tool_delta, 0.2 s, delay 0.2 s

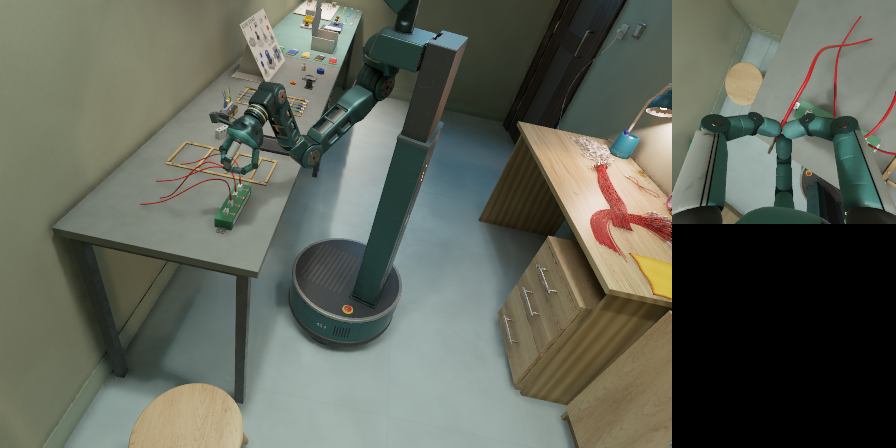R -191 621 939, -32 88 -35, 16 41 90, 5, tips 0 -13 136, 7 4 136, -10 6 136. Base. Camera 1620, 10 62 78, 99 -16 0

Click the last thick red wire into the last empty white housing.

R499499500500500500495t500503499i497496496m502501499 B522503638
